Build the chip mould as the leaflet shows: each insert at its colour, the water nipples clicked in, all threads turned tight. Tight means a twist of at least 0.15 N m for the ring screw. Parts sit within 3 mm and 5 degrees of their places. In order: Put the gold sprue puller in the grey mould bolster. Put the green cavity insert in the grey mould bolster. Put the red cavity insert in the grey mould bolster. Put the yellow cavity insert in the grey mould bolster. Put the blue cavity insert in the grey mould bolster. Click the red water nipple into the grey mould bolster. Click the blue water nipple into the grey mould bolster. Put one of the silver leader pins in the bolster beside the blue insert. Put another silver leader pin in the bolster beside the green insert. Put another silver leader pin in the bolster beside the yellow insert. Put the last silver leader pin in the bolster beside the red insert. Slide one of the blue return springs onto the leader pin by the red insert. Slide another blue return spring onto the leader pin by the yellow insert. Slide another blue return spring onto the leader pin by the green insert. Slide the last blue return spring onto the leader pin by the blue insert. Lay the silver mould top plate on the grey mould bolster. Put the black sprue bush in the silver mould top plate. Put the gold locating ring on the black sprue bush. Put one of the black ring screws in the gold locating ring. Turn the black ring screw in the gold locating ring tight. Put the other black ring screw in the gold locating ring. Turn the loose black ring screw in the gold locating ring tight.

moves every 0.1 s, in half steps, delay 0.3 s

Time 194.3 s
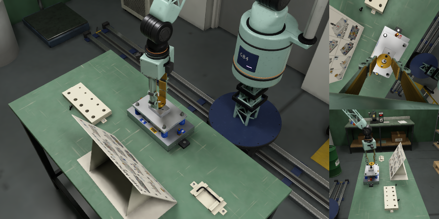C548 R490757499500600498553501585058e548584551

hold
hold
hold
R500500500
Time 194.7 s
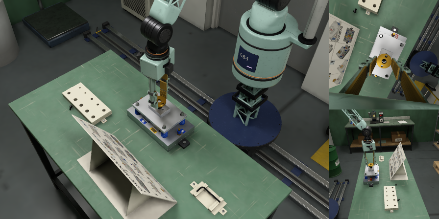C548 R490759500500600500555500583058e548584551

R498504500
R498506500
R498508500
R500510500
R500512500
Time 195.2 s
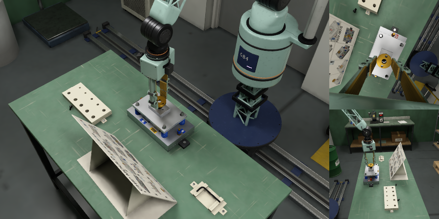C548 R490759500500600500555500583058e547585550

R500512500
R500510500
R500510500
R502510500
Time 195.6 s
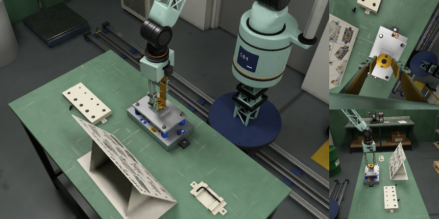C548 R490762500500600500556500583058e546586549

R500510500
R500510500
R500510500
R500506500
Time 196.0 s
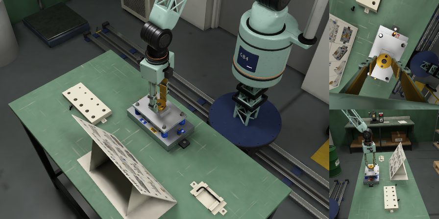C548 R490764500500600500556500583058e545587548

hold
hold
R500498500
hold
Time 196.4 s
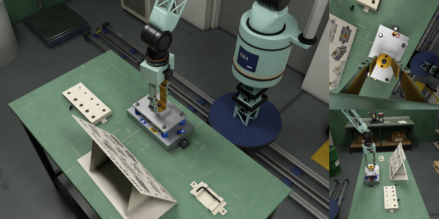C548 R490766500500600500556500583058e544588548

hold
R500500500
R500500500500500500510
hold
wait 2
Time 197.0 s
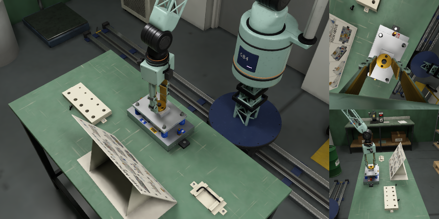C548 R490766500500600500556500583058e544588548

hold
hold
R500496500
R500488500
R496468498500500500463
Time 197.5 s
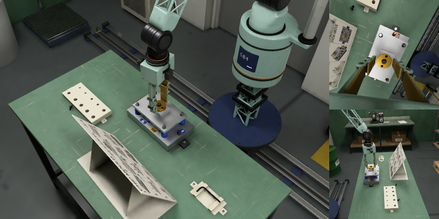C548 R490766500500600500555500583068e544588548

R486438497500502500500
R467424495500506500500
R435436493502510498500
R406466488502514498500
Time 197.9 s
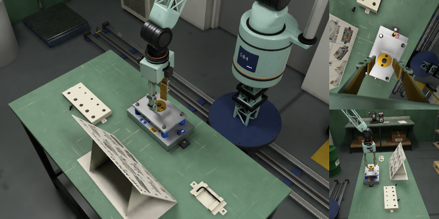C548 R488759499500600499556501583062e547585551

R390498487502518498500
R390518489500520500500
R388532487498518502500
R390538487498518504500
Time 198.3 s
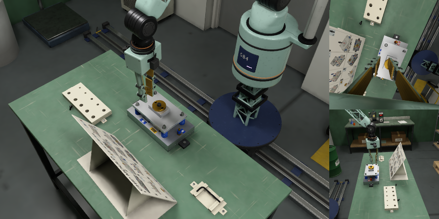C548 R472750497501600500564499577031e541588552

R390540487498518504500
R392542487500518504500
R392544489499518506500
R396552489499516506500
